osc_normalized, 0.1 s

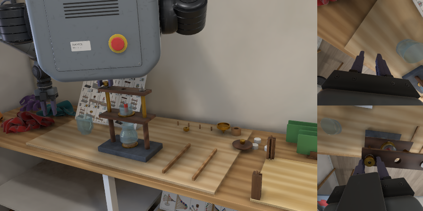R 351 81 310, 0 0 -100, -21 -98 0, 37. L 500 400 143, -1 0 -100, 2 -100 0, 35. Base. Camera -848 -170 611, 94 3 -33, 1 -100 -7

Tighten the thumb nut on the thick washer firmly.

[0.000, 0.000, 0.000, 0.000, -0.001, 0.004, 0.53, 0.000, 0.000, 0.000, 0.000, 0.000, 0.000, 0.25, 0.000, 0.000, 0.000]
